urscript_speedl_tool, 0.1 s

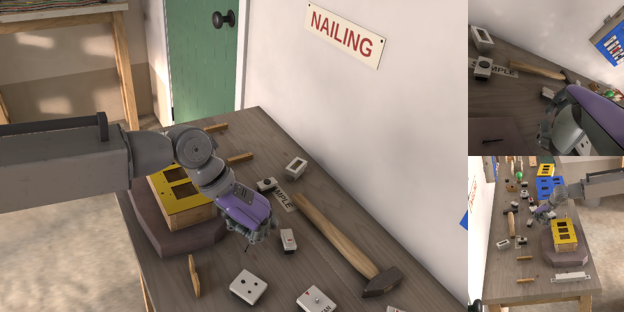R 49 571 485, -1 100 0, 98 0 -21, 0, tips 18 34 104, 19 62 105, 7 37 87, -8 31 78, -18 32 70. Base. Camera 601, 2 62 79, 100 -3 0

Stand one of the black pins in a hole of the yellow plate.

speedl(in_tool([-0.023, 0.002, 0.025, 0.00, 0.00, 0.17]), a=5)
rq_move(255)
set_thumb([0.000, 0.000, 0.000])
set_index([0.004, -0.017, -0.003])
set_middle([0.000, 0.000, 0.000])
set_ring([0.000, 0.000, 0.000])
set_little([0.000, 0.000, 0.000])
set_base([0.000, 0.000, 0.00])
